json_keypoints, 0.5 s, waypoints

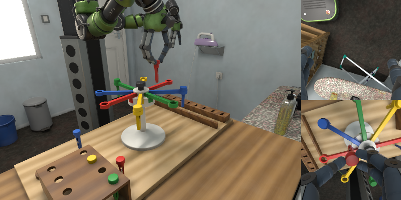R 444 -346 316, -2 -3 -100, -57 -82 4, 17, tips 0 -17 144, 12 17 146, -12 17 146. L 330 382 260, 0 0 -100, 17 99 0, 126, tips 0 75 145, 12 -74 147, -12 -74 147. Base. Camera 655 -944 449, -34 85 -41, 93 36 -3
{"right": {"points": [446.7, -341.6, 436.1, 454.7, -330.5, 315.5, 434.0, -360.7, 316.9], "thumb": [0.0, -16.9, 144.0], "index": [11.5, 16.7, 146.0], "middle": [-11.5, 17.0, 146.0]}, "left": {"points": [329.4, 382.0, 380.0, 341.9, 453.9, 259.9, 317.4, 309.8, 260.1], "thumb": [0.0, 75.2, 145.4], "index": [11.5, -74.1, 146.5], "middle": [-11.5, -74.1, 146.5]}, "base": [0.0, 0.0, 0.000]}

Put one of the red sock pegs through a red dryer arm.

{"right": {"points": [460.7, -240.0, 421.0, 463.8, -234.3, 300.6, 454.8, -254.1, 301.5], "thumb": [0.0, -11.4, 142.2], "index": [11.5, 12.3, 144.7], "middle": [-11.5, 12.6, 144.3]}, "left": {"points": [329.2, 382.1, 380.0, 341.9, 453.9, 259.9, 317.5, 309.9, 260.1]}, "base": [0.1, -0.2, 0.000]}
